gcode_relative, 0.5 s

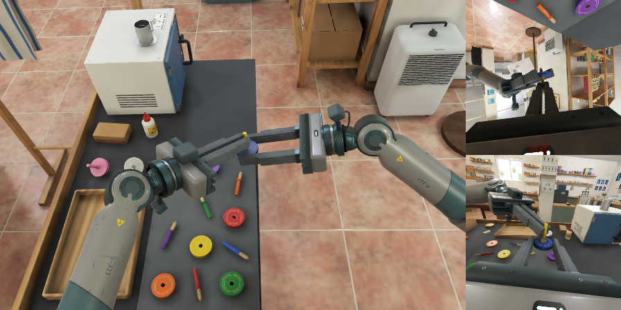R 570 407 160, 7 97 -24, 99 -9 -7, 48. L 565 416 193, 63 -73 -25, 74 67 -9, 7. Camera 83 393 773, 61 5 -79, 2 -100 -5

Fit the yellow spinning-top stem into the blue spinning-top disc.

T1 G91 G1 X0.0 Y0.0 Z0.0 A0.0 B0.0 C0.0 S38.5
T2 G91 G1 X1.3 Y0.5 Z14.6 A0.0 B0.0 C0.0 S0.3
